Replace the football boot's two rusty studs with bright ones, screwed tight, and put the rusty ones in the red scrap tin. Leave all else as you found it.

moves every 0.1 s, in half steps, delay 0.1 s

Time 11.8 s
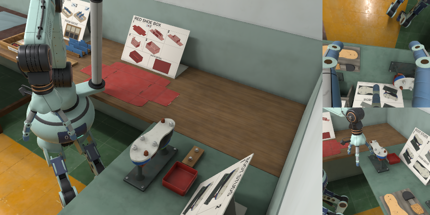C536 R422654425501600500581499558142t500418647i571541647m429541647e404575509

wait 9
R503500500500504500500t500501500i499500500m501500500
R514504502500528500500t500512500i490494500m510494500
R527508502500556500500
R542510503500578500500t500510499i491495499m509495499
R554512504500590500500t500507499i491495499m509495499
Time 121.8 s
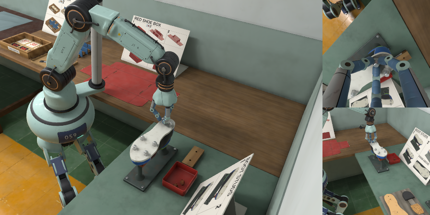C536 R512683479499600499595500470011t500486646i512507647m489507646e436587504

R500502500500610497500
R500502500500610500500
R500502500500610500500
R500502500499610498500
R500502500499610498500
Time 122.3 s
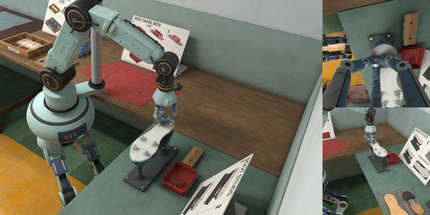C536 R512683479500600500522500402011t500486646i512507647m489507646e436587504

R500502500500610500500
R500502500500610500500
R501502502499610498500
R501502502499610498500
R500502500499612498500
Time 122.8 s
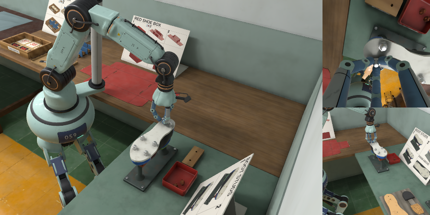C536 R512683480500600500427500432011t500486646i512507647m489507646e436587504

R500502500500606500500
R500502500500588500500
R502502499500562500500
R502500499500532500500
hold
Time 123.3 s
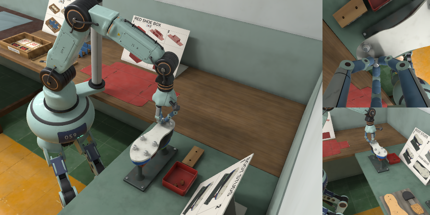C536 R512683480500600500400500503011t500486646i512507647m489507646e436587504

R500502500
hold
Rt500507496i490495494m510493494
Rt500503499i496498498m503498498
R502500499500496500500t500499500i501501500m499501500
R502500499500482500500t500497500i503502500m497502500
R500498500500464500500t500495500i504502500m496502500
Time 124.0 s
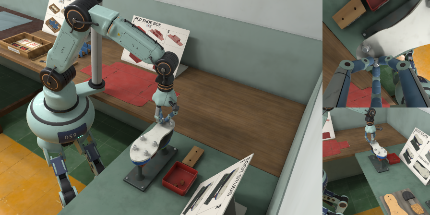C536 R512683479500600500400500504013t500485646i513507647m487507647e436587504

R500496500500434500500
R500496500500406500500t500499500i503502500
R500498500500394500500t500499500i502501500m498501500
R500500500500394500500
R500500500501392502500
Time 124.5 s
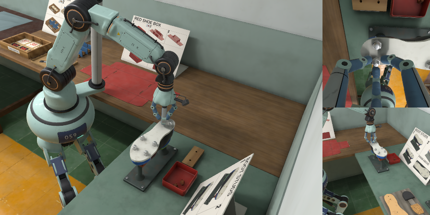C536 R512682479500600500420500440022t500481646i517510647m484510647e436587504

R500500500501392502500
R500500500500392500500t500500501
R500500500500392500500
R500500500501394502500
R502500499501394502500
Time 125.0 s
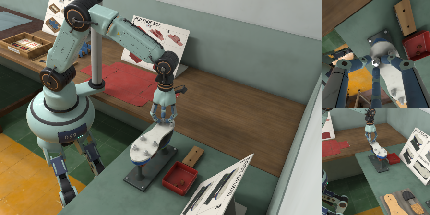C536 R512682480500600500510500400024t500480647i517510647m483510647e436587504

R500500500500392500500
R500500500500392500500
R500500500501392502500
R500500500501392502500
R500500500500394500500
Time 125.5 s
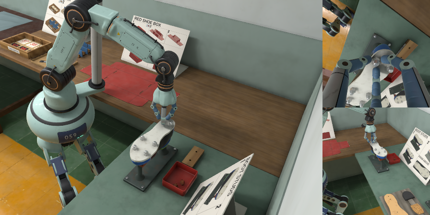C536 R512682479500600500590500457024t500480647i517510647m483510647e436587504

R500500500500394500500
R500500500498394501500
R500500500498392501500
R500500500501392502500
R500500500501394502500
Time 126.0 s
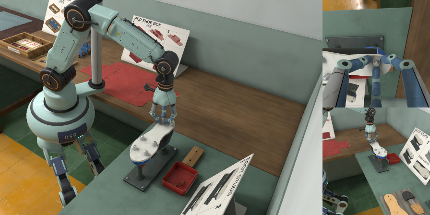C536 R512682479500600499584500554024t500480647i517510647m483510647e436587504

R500500500501392502500
R500500500500392500500
R500502500500394500500
R500504500500396500500
R501504502500416500500
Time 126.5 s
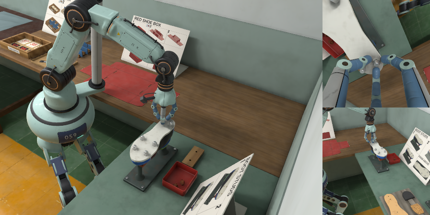C536 R512682479500600500498500600024t500480647i517510647m483510647e436587504

R500502500500438500500
R500502500500466500500
hold
R500500500
hold
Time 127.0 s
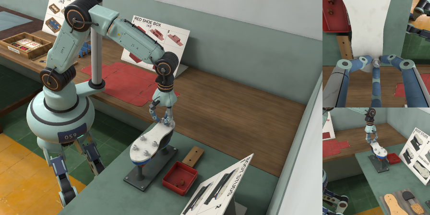C536 R513683479500600500452500587024t500480647i517510647m483510647e436587504

Rt500506500i495497500m504498500
hold
R498500501498502501500t500506500i495497500m504498500
R498500501500510500500t500506500i495497500m504497500
R498500501500522500500t500501499i499500499m504497500
R500500500500556500500m502499500
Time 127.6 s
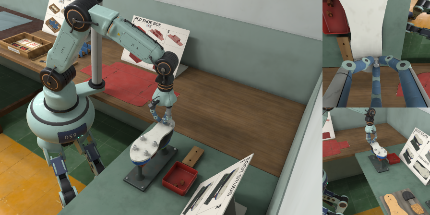C536 R512683479500600500457500590014t500486648i513507648m487508647e436587504

R500502500500590500500t500507497i493496497m506497497
R500500500500604500500t500512495i488493494m509495494
R500500500500608500500t500515493i484491491m513492491
R500500500499612498500m513491491
R498500501499610498500t500513494i485491492
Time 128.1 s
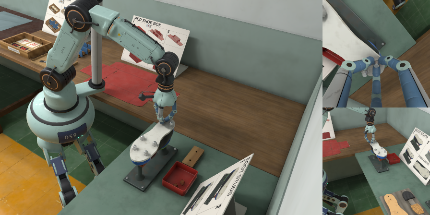C536 R512683479499600500541500591011t500487647i512507647m488507646e436587504

R500500500500610500500
R500500500500610500500i486491492
R500500500499610498500
R500500500499610498500
R500500500499608498500
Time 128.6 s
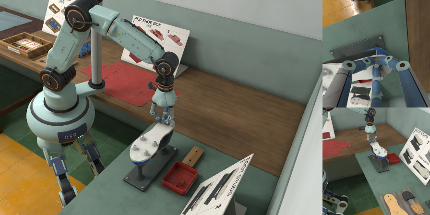C536 R512683480499600500599501510011t500487647i512507647m488507646e436587504

R500500500499610498500
R500500500500608497500
R500500500500608497500
R500500500500608500500
R500500500500610500500
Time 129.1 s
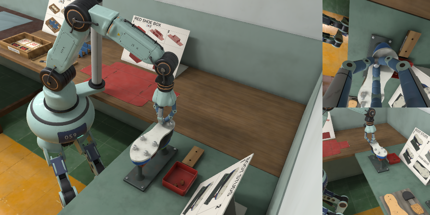C536 R512683480500600500560500420011t500487647i512507647m488507646e436587504

R500500500499612498500
R500500500499610498500
R500500500500610500500
R500500500500610500500
R500500500499610498500
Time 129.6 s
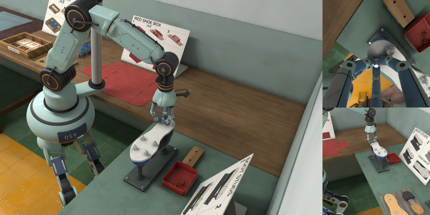C536 R512683480500600500460500408011t500487647i512507647m488507646e436587504

R498500501499606498500i486490492
R498500501500610500500
R500500500500606500500
R500500500500588500500
R498500501500564500500
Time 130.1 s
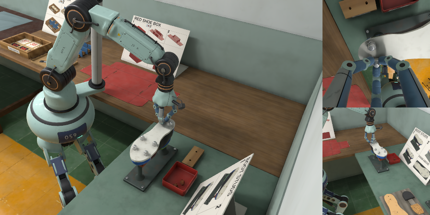C536 R513683480500600500401500483011t500487647i512507647m488507646e436587504

R498500501500534500500
hold
hold
R500500500t500510496i489492494m510493495
R500500500500494500500t500503498i496497498m503498498
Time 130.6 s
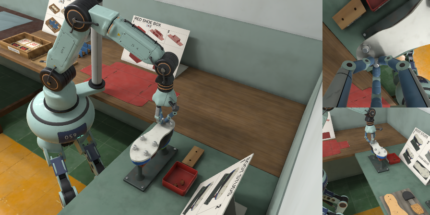C536 R512683480500600500400500505011t500487647i512507647m488507646e436587504

R500498500500482500500t500499500i501500500m499500500
R500498500498464501500t500497500i503501500m497502500
R500496500500434503500t500495500i504502500m496503500
R500496500501406502500t500493499i506503499m494504500
R500498500500394500500t500496499i503502499m497501500
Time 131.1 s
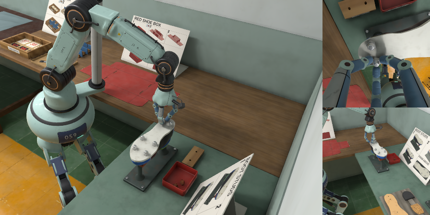C536 R512683480499600500406499467020t500482647i515508647m485509646e436587504

R499500498500392500500m499500500
R500500500501392502500
R500500500501394502500
R500500500501392502500
R500500500501392502500
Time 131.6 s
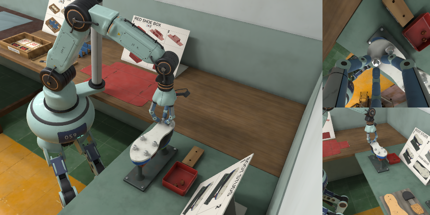C536 R512683480500600500479500402025t500479647i518510646m482510646e436587504

R502500499500392500500t500501500
R502500499500394500500
R500500500501394502500
R500500500501392502500
R500500500501390502500
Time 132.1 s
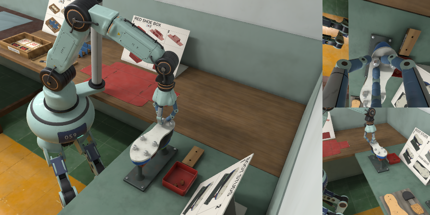C536 R512683479500600500572500431024t500480646i517510646m483510646e436587504

R500500500501392502500
R500500500500392500500
R500500500500394500500
R500500500501390502500
R500500500501392502500
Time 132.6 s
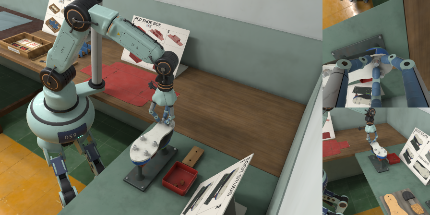C536 R512683479500600500597500526024t500480646i517510646m483510646e436587504

R500500500500392500500
R500500500500394500500
R500500500498392501500
R500500500500392503500
R501502502501392502500
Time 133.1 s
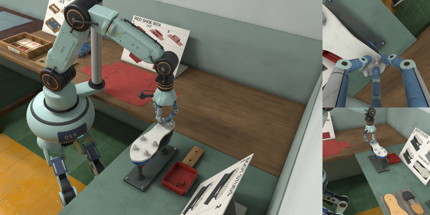C536 R512683479500600500528501596024t500480646i517510646m483510646e436587504

R500502500500398500500
R500504500500414500500
R500502500500436500500
R500502500500466500500
hold
